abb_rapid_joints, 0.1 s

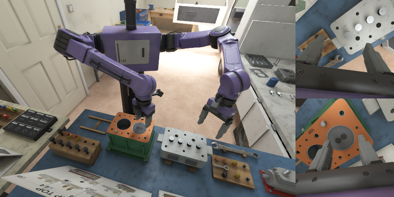R joints 112 8 61 82 94 83 -88, 508 15 199, -1 0 -100, 80 61 -1, 54. L joints 119 44 52 78 98 77 -68, 624 279 249, 18 -19 -97, -93 -37 -10, 82. Torso joints 776. Base. Camera 928 -45 701, -75 14 -65, 15 99 3
T_ROB_R: MoveAbsJ [112.2,7.6,61.4,81.6,93.6,83.4,-88.1], vmax, fine, tool0;
T_ROB_R: g_MoveTo 54.4;
T_ROB_L: MoveAbsJ [118.8,44.2,52.2,78.0,98.4,76.6,-68.1], vmax, fine, tool0;
T_ROB_L: g_MoveTo 82.0;
Set_torso [776.1];
Set_base [0.0,0.0,0.0];

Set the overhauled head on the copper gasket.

T_ROB_R: MoveAbsJ [111.0,3.9,62.0,76.9,94.0,83.7,-78.1], vmax, fine, tool0;
T_ROB_R: g_MoveTo 56.9;
T_ROB_L: MoveAbsJ [115.5,41.9,51.6,72.9,98.8,78.9,-82.4], vmax, fine, tool0;
Set_base [-0.2,0.0,0.0];
